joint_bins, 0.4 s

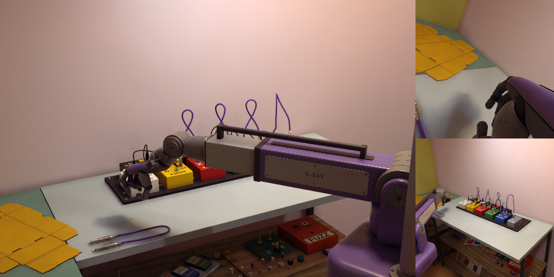R joints -14 91 125 4 -45 10, 768 216 83, 11 20 -97, 99 9 14, 9, tips 17 28 104, 17 68 105, 6 36 86, -9 31 79, -18 32 70. Torso joints 571. Base. Camera -370 1192 797, 61 -71 -34, -76 -65 -2

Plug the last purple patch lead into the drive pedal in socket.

111 122 134 98 121 215 26 128 128 128 128 128 128 128 128 128 128 128 128 128 128 128 128 128 128 128
